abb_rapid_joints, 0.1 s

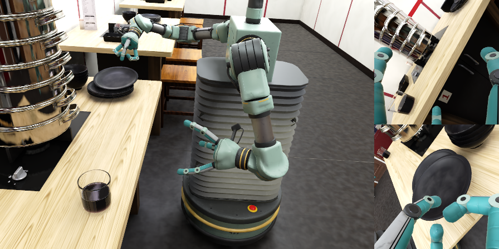R joints 67 43 -53 85 130 -75 139, 601 -127 121, 22 82 -54, 15 -57 -81, 9, tips 0 0 147, 16 9 108, -16 9 108. L joints 145 65 106 99 -58 -134 -59, 250 552 88, 88 -45 -12, -46 -80 -38, 142, tips 0 82 147, 71 -41 147, -71 -41 147. Torso joints 195. Camera 267 1314 603, 0 -87 -50, -100 -3 5
T_ROB_R: MoveAbsJ [66.8,42.6,-53.4,85.0,129.9,-75.2,139.4], vmax, fine, tool0;
T_ROB_R: g_MoveTo 9.1;
T_ROB_R: Set_thumb [0.0,-0.1,146.8];
T_ROB_R: Set_index [16.2,9.4,108.3];
T_ROB_R: Set_middle [-16.2,9.5,107.9];
T_ROB_L: MoveAbsJ [145.2,65.4,106.1,99.5,-57.9,-133.8,-58.5], vmax, fine, tool0;
T_ROB_L: g_MoveTo 142.1;
T_ROB_L: Set_thumb [0.0,82.0,146.6];
T_ROB_L: Set_index [71.1,-41.1,146.5];
T_ROB_L: Set_middle [-71.1,-41.1,146.5];
Set_torso [194.6];

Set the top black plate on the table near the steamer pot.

T_ROB_R: MoveAbsJ [62.1,43.8,-50.7,81.1,137.7,-75.3,136.1], vmax, fine, tool0;
T_ROB_R: g_MoveTo 9.2;
T_ROB_R: Set_thumb [0.0,-0.2,146.8];
T_ROB_R: Set_index [15.6,9.2,108.5];
T_ROB_R: Set_middle [-16.7,9.4,108.4];
